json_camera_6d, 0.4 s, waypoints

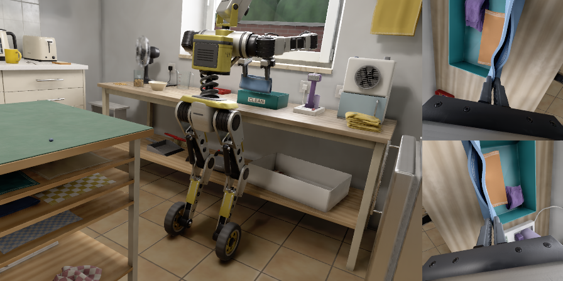R 352 -394 1979, 8 86 51, 54 -47 70, 6. L 222 -427 2057, 8 86 51, -54 46 -70, 6. Base. Camera 1121, 8 -96 -28
{"right": {"position": [0.352, -0.394, 1.979], "rotation": [-0.839, -0.217, 0.499, 0.539, -0.468, 0.701], "gripper": 0.006}, "left": {"position": [0.222, -0.427, 2.057], "rotation": [0.836, 0.221, -0.502, -0.544, 0.461, -0.701], "gripper": 0.006}, "base": [0.000, 0.000, 0.000]}

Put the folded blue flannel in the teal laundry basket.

{"right": {"position": [0.369, -0.393, 2.008], "rotation": [-0.838, -0.214, 0.501, 0.543, -0.412, 0.732], "gripper": 0.007}, "left": {"position": [0.239, -0.427, 2.085], "rotation": [0.836, 0.218, -0.504, -0.547, 0.411, -0.730], "gripper": 0.007}, "base": [0.000, 0.000, 0.000]}
